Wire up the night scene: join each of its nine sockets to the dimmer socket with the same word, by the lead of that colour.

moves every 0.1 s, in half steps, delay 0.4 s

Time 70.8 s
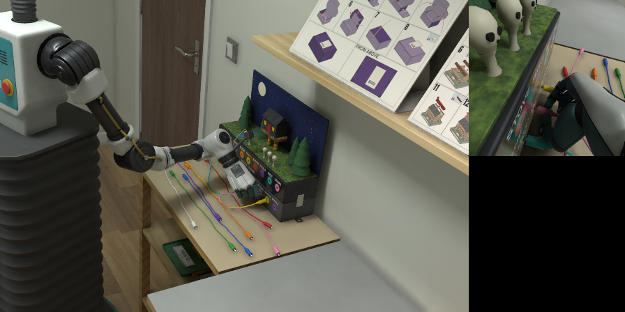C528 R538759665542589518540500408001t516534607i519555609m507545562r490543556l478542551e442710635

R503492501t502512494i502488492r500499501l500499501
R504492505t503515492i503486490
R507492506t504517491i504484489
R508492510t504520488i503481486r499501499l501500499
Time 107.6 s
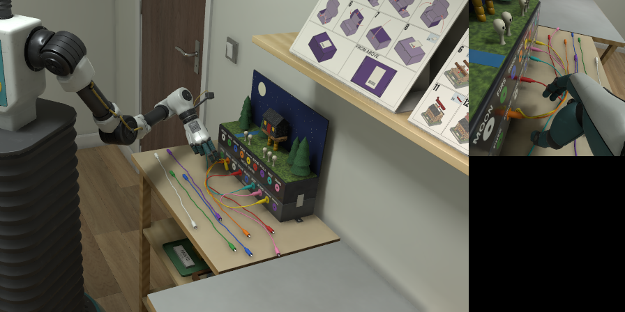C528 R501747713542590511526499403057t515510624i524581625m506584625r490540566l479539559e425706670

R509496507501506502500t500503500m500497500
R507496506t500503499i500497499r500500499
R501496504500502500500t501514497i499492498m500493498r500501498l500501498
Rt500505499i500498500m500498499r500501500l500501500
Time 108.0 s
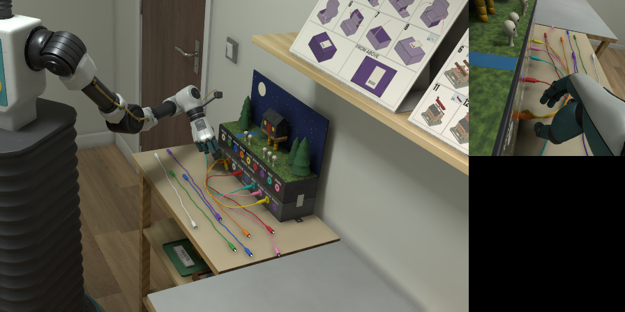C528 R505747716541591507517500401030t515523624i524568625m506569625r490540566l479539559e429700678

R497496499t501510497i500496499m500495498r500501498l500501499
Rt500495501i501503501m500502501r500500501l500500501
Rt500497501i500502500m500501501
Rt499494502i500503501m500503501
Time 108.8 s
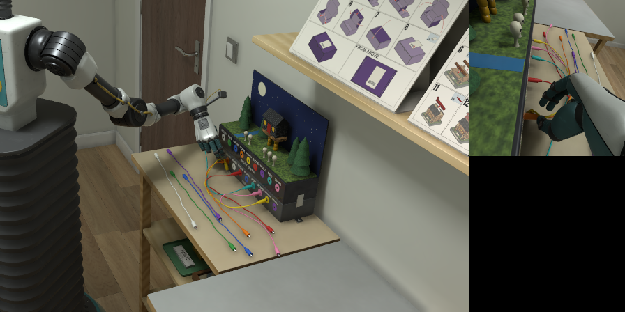C528 R507747718540591506514500401017t516532623i524564625m506563624r490541566l478539559e430697682

R505512496500470500500
R507518495499458503500
R507516497499458503500
R506514498501466502500
R504508499500478500500t500504500i500496500m500495500
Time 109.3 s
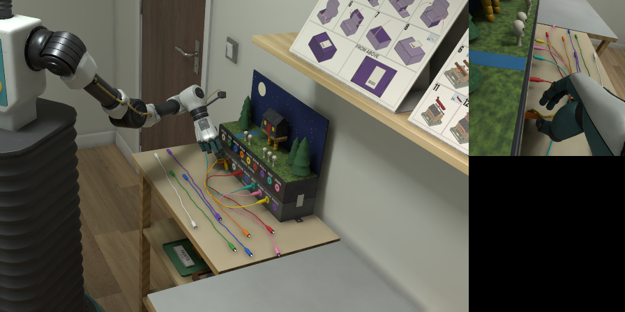C528 R507748718540591508520500402021t515529624i524565625m506565625r490540566l478539559e430697681

R500502500
Rt500504500i500495500m500494500
Rt500503500i500495500m500494500
Rt500503500i500495500m500494500
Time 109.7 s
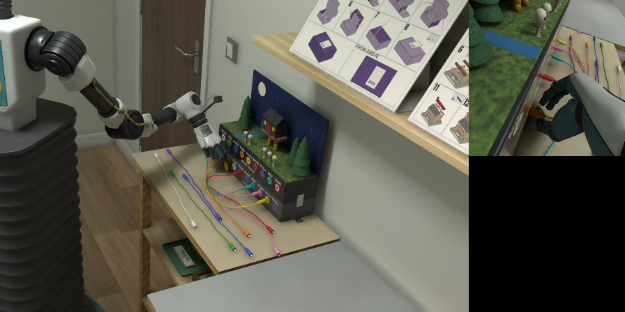C528 R509752718535592517544500410020t515529624i524565625m506565625r490540566l478539559e429703672

Rt500503501i500495500m500494500
Rt500503501i500494500m500494500
Rt500505500i500494500m500496500
R498496501t500506499i500493499m500500499
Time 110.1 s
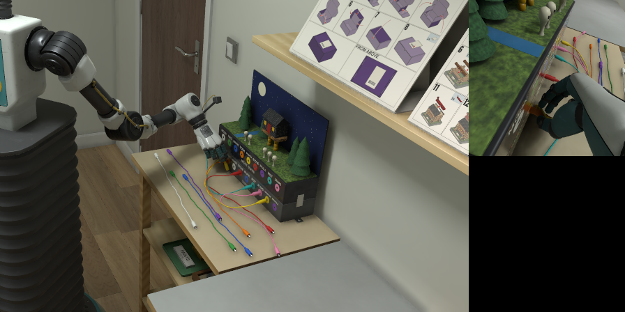C528 R509753718535592518546500411009t515534624i524559626m506557626r490540566l478539559e429704671

R497488499t500507500i499492499
R495476498500498500500t500506500i499497499
R490460491500492500500t500507499
R482450488500482500500t501506498i499497499m499496499
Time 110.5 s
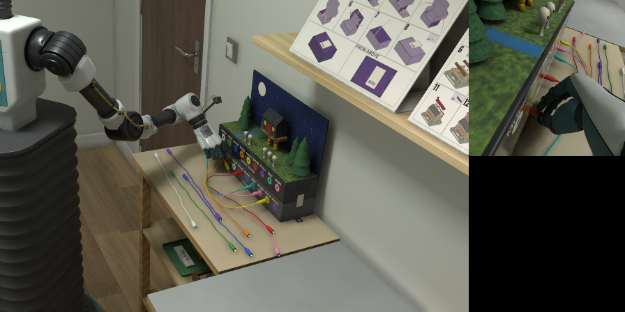C528 R509752718535592518546500411000t515538625i524554626m507553627r490540566l478539559e429704671

R472452483500466500500t502513494i498493497m499493497r500500498l501500499
R463460482500452500500t503521491i497490496m499490495r500500497l501500497
R459472484500450500500t503522490i497489496m499490495
R463482488500458500500t503515494i499496498m500494497r500500497l500500498
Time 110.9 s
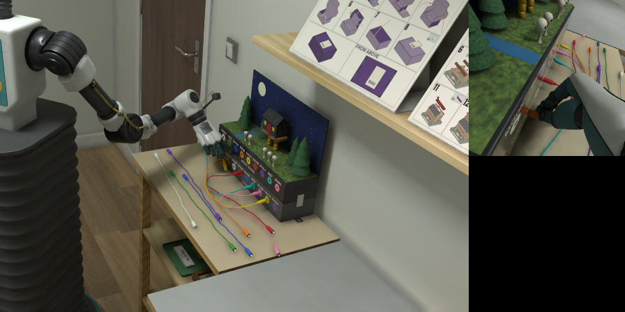C528 R508748717534592519549500413000t514542625i523549625m507554625r490540566l478539559e429705669

R471490492500472500500t503512496i499497499m500496498r500500497l500500498
R481494495500484500500t503516494i497495498m500493497r500500497l500500498
R489496498t502510496i498496498m500496498r500500497l501501498
Rt501502499i499499499m500499499r500500497l501501498
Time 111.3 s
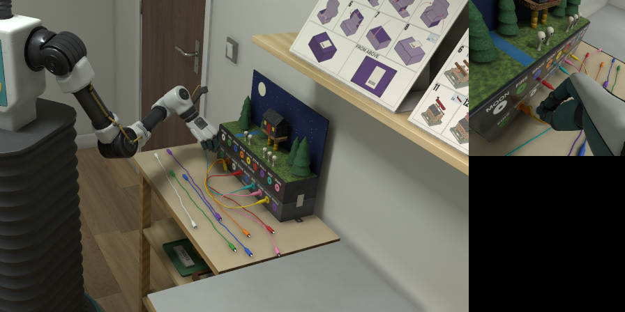C528 R501741714527592528572500431000t514544624i524547625m505551625r490540563l479539556e427711654

Rt502501499i500500499m500500499r499501499l500501499
Rt502503499m500499500r499501501l500500501
hold
R501500502500504500500t501502499i500499500m500499500
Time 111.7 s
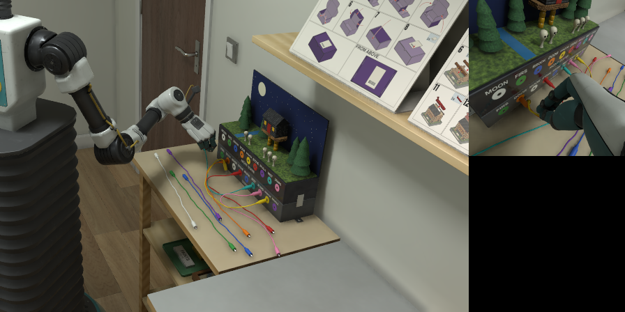C528 R498740714524592531579500439000t514544624i524549625m506552625r490540559l479540554e425713647

R505506502500510500500t501495500i501505501m500505500r500500502l501499502
R511516506498524501500t501488500i500511501m500510500l501498503
R519526510498544501500t501486500i501513500m500511500r500500502l500498503
R522530513497552503500t500490501i499509500r500500502l500499502
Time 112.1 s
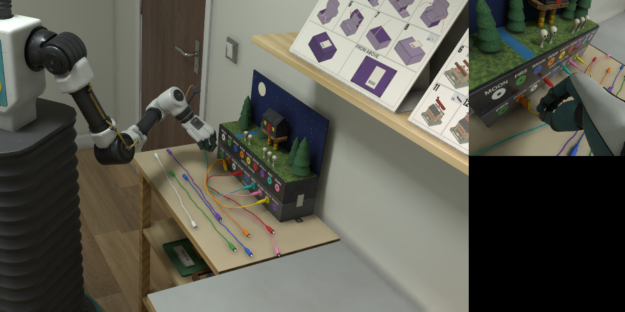C528 R498740714524592531579500438000t514544624i524551625m506553626r490541560l479540554e425713647

R520526514497546503500r500500502l500500502
R514518509498534501500i499501500r500500502
R508512505500522500500r500500502
R504504500500512500500r500500502l500501501
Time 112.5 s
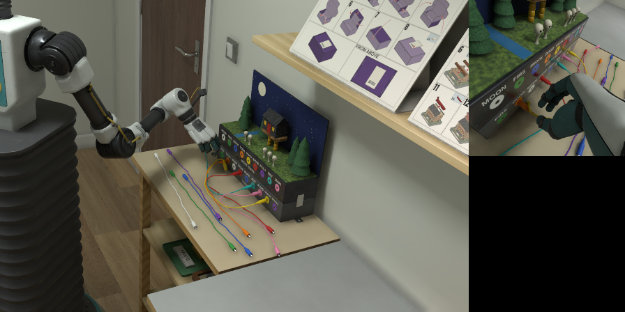C528 R501745715529593524564500423016t516532624i525562626m506563625r490541562l479538557e425712655

R501498497
hold
hold
hold
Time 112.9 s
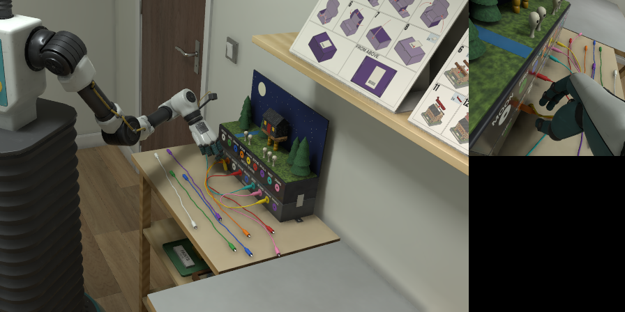C528 R504749716532593517547500411020t515529625i524564626m506564625r490541565l479539559e427707667

R500506500499500503500r500499500
R504514500
R507518502499500503500
R505518502497500503500
R503512501
R501508502
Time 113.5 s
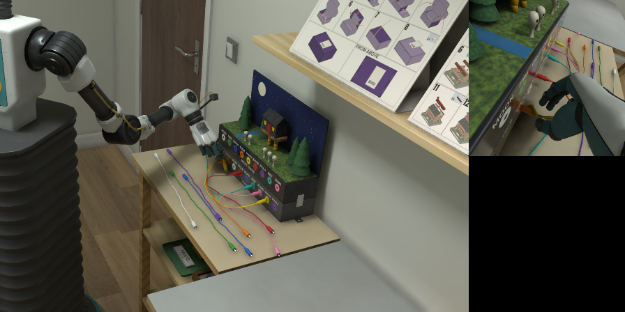C528 R505750716532594516546500411020t515529625i524564626m506564625r490541566l478539560e427706668

R500502500501500502500
hold
hold
Rt500507500i500494500m500495500
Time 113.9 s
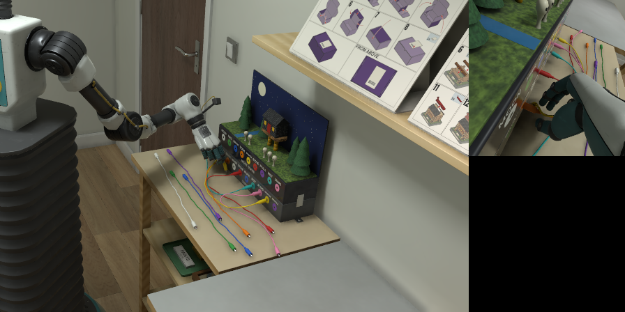C528 R506754717530594515546499411020t515529625i524564626m506564625r490540566l478539560e428704671

hold
Rt500506500i500494500m500495500
Rt500506500i500494500m500495500
Rt500506500i500498500m500495500
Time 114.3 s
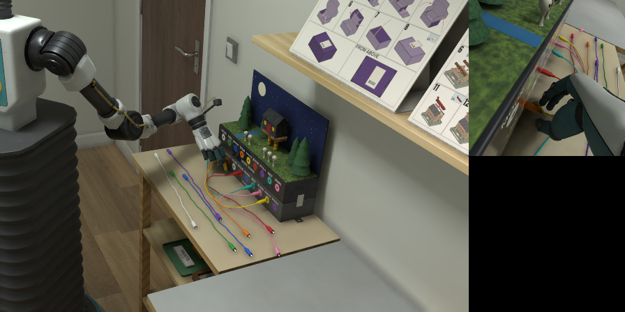C528 R506755717529595515546500411020t515529625i524564626m506564625r490540566l478539560e429704671

Rt500506499m500495500
Rt500507499m500494499
R497492499t500507499m500494499
R497484499t500504500m500493499
